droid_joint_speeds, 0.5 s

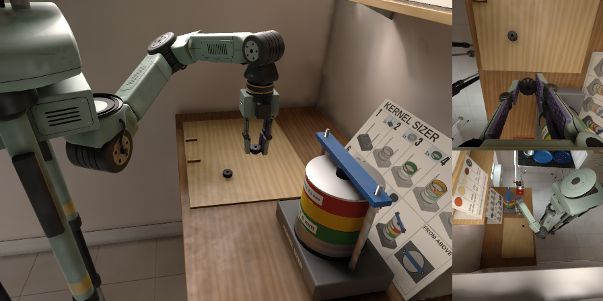R joints -45 109 66 118 62 100 -151, 579 -123 181, 0 0 -100, 95 -32 0, 29. Torso joints 577. Base. Camera 176 -667 593, 42 73 -54, 87 -49 1

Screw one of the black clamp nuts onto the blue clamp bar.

[0.48, 0.31, 0.03, -0.78, -0.12, 0.25, 0.09, 1.00, 0.000, 0.000, 0.000, 0.000]
